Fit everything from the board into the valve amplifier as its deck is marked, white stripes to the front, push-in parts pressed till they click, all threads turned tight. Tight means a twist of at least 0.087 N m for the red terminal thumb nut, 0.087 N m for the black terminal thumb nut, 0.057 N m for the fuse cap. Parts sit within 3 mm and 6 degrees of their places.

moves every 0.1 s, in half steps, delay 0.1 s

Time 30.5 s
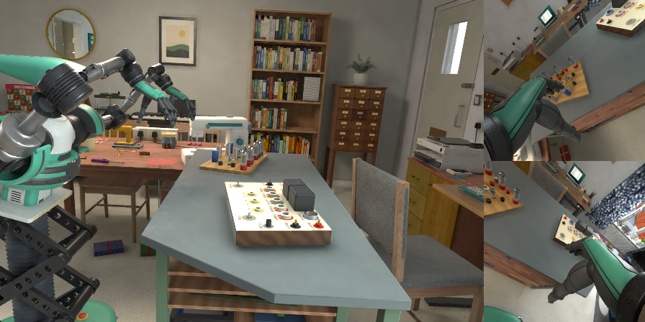C514 R429544555499600500600501498096t515488623i521606624m504606625r487607622l472604602e393514472 L432550647500600501400500501096t515512623i521394624m504394625r488393622l472396602e351558675

hold
R498492499e506504500 L498492499e502498499
R496474499501500498500e513502506 L496474501501500498500e509492498
R496460501e513492507 L496458501e516484496
R496458501e509484506 L498458499e516476494
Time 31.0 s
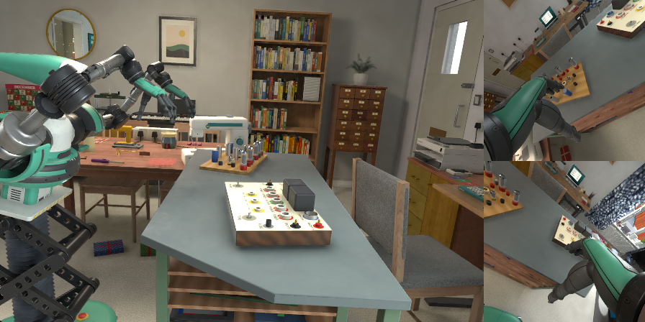C514 R429540555500600500600500498096t515488623i521606624m504606625r487607622l472604602e394514473 L432547648501600501400501501096t515512623i521394624m504394625r488393622l472396602e352558675

R500470500e507486506 L501468498e512476495
R504488499499500502500e509500505 L504490499499500502500e512490495
R506502500e510510503 L506502500
hold
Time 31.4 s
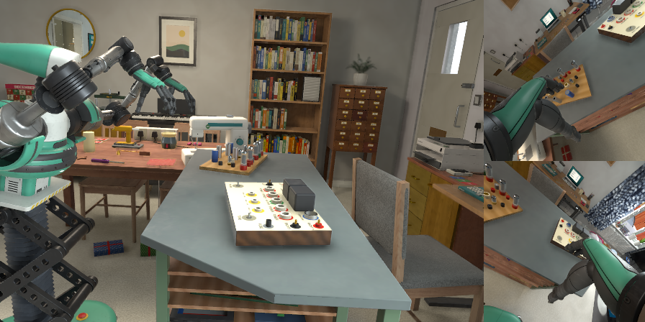C514 R428535555500600500600501498096t515488623i521606624m504606625r487607622l472604602e396512474 L432541647501600501400501501096t515512623i521394624m504394625r488393622l472396602e355554674

hold
hold
hold
B502500499
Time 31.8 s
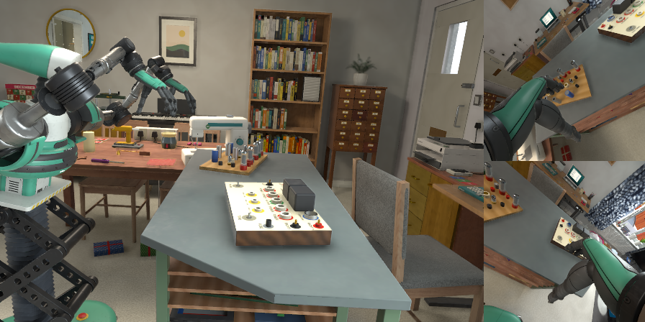C514 R429535555499600500600501498096t515488623i521606624m504606625r487607622l472604602e396513474 L432542647501600501400501501096t515512623i521394624m504394625r488393622l472396602e355554674

B507498497
B514497495
B520496493
B526494490
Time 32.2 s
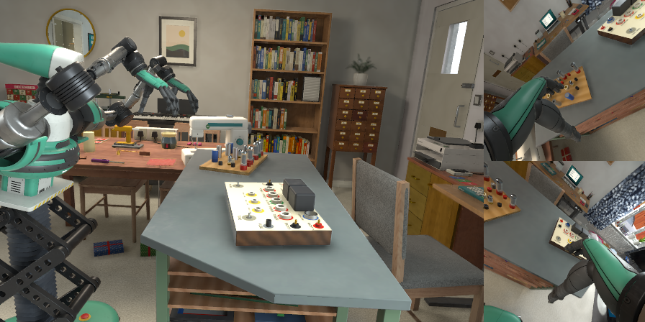C514 R432535553500600500600500497096t515488623i521606624m504606625r487607622l472604602e399513473 L437541646501600500400501502096t515512623i521394624m504394625r488393622l472396602e359554673

B530493488
B534492487
B537492486
B539491485
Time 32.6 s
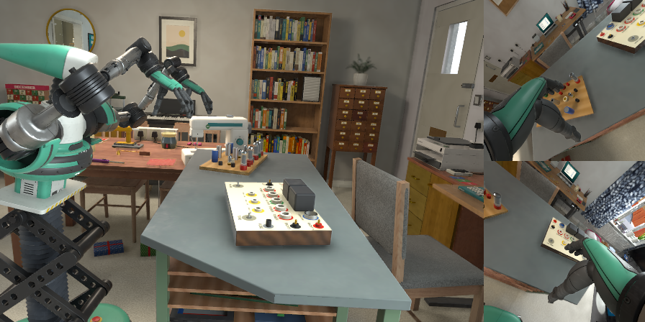C514 R446535546500600500600501493096t515488623i521606624m504606625r487607622l472604602e408513467 L454541638501600500400501506096t515512623i521394624m504394625r488393622l472396602e376554668

R502500498 B539491485
B539491485
B537492486
B534492487
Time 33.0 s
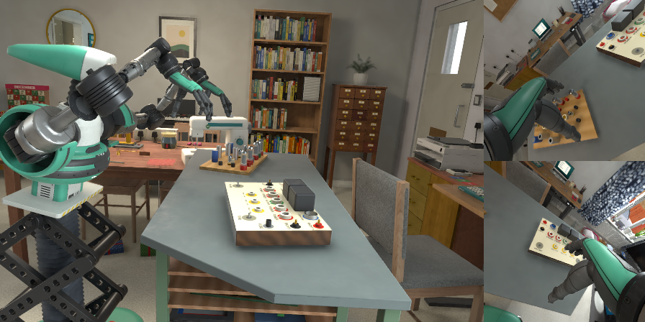C514 R463535536499600500599501489096t515488623i521606624m504606625r487607622l472604602e421513459 L475542627501600501401501510096t515512623i521394624m504394625r488393622l472396602e398554662

B530493489
B526494490
B520496492
L496498501500500500500 B514497494
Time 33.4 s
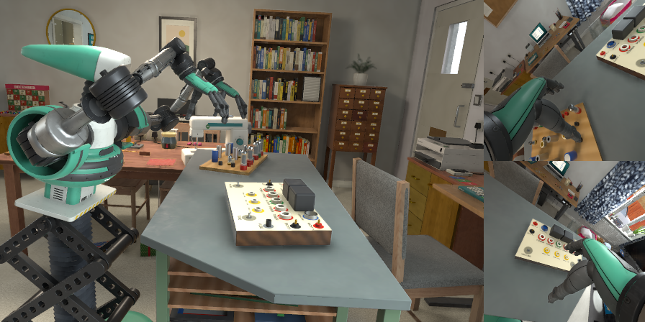C514 R475535528499600500599501486096t515488623i521606624m504606625r487607622l472604602e431513452 L490542619501600501401501514096t515512623i521394624m504394625r488393622l472396602e415554655

B507498497
hold
hold
hold
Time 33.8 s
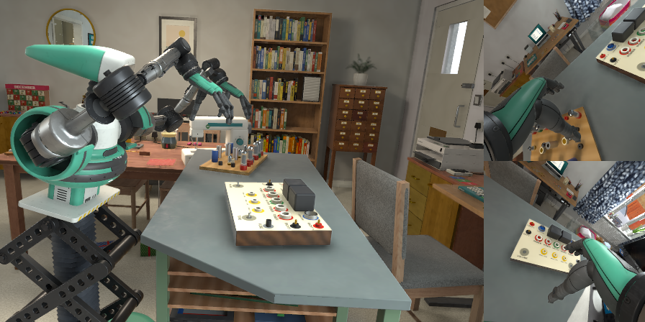C514 R477535526499600500599501485096t515488623i521606624m504606625r487607622l472604602e434513450 L493542617500600501401500515096t515512623i521394624m504394625r488393622l472396602e420554653

hold
hold
hold
hold
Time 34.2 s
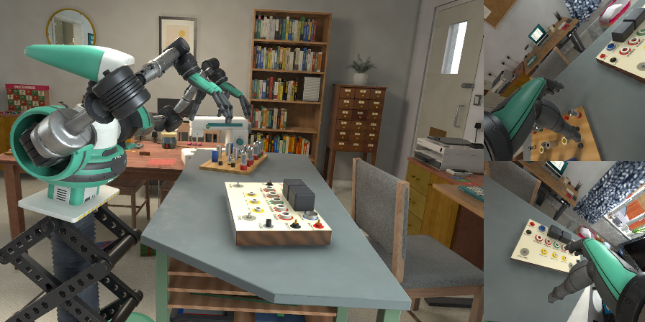C514 R477535526499600500599501485096t515488623i521606624m504606625r487607622l472604602e434513450 L493542617501600501401500514096t515512623i521394624m504394625r488393622l472396602e420554653

hold
E503508
E509530
E517555
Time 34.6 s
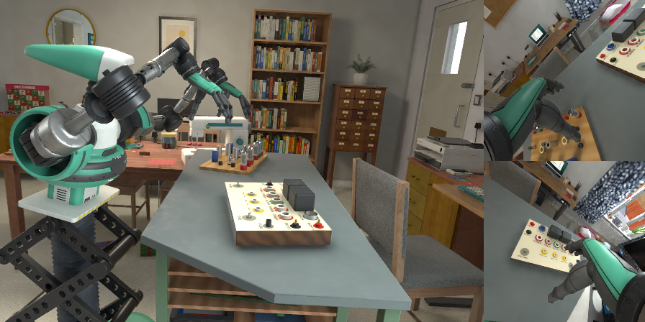C514 R477535526499600500599501485096t515488623i521606624m504606625r487607622l472604602e434513450 L493541617501600501401501514096t515512623i521394624m504394625r488393622l472396602e420554653

E521569
E519561
hold
hold
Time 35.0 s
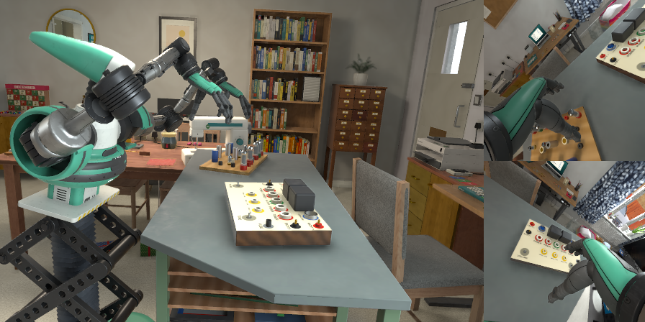C514 R477535526499600500599501485096t515488623i521606624m504606625r487607622l472604602e434513450 L493542617501600501401501514096t515512623i521394624m504394625r488393622l472396602e420554653

hold
hold
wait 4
Li501500500r500507501l500501501
Li502500500m501500500r500533498l501518507
